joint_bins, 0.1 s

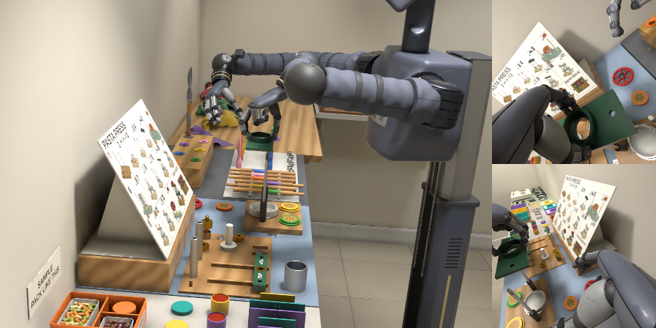R joints 74 66 -74 90 133 -66 -12, 502 -244 1057, -43 53 -73, 78 62 0, 89, tips 15 -5 124, 24 99 125, 6 99 125, -9 40 66, -21 39 59. L joints 98 9 -90 115 62 -103 96, 437 -43 1064, 2 14 -99, -100 6 -1, 56, tips 15 -10 125, 25 -81 126, 7 -81 125, -10 -43 56, -22 -41 51. Torso joints 720. Base. Camera 717 1595 1521, -14 -94 -31, -99 13 6

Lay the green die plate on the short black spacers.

128 128 128 128 128 128 128 235 128 128 128 128 128 128 128 128 128 128 128 128 128 128 128 131 120 125 126 131 129 135 109 128 128 128 128 128 128 128 128 128 128 128 128 128 128 128 128 128 128 128
